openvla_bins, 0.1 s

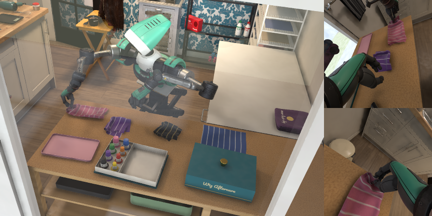R -557 -15 1921, 12 82 55, -97 -2 24, 0, tips 16 44 122, 24 54 125, 7 53 124, -10 43 56, -22 42 51. L -140 -15 1822, -7 80 59, 93 -17 34, 19, tips 15 -30 124, 23 -63 125, 6 -64 125, -10 -40 66, -21 -39 59. Base. Camera 1993, 7 -80 -59

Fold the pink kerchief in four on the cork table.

127 126 127 128 129 127 0 128 129 128 128 127 128 128 128 128 128 128 128 128 128 128 128 128 128 128 128 128 50 128 128 128 128 128 128 128 128 128 128 128 128 128 128 128 128 128 128
